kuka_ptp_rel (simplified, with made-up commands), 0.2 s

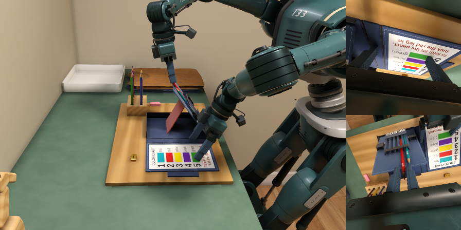R joints 108 7 -113 71 -55 84 -123, 471 -5 201, -22 0 -98, 0 100 0, 15. L joints 88 37 -123 126 36 -70 107, 403 136 31, 48 0 -88, 0 100 0, 109. Torso joints 375. Base. Camera 546 1025 545, -7 -91 -42, -100 6 3

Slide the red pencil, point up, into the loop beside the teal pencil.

R: PTP_REL {A1 -0.06, A2 -1.56, A3 0.77, A4 -5.40, A5 0.70, A6 3.43, A7 -2.65}
L: GRIP(110.0)
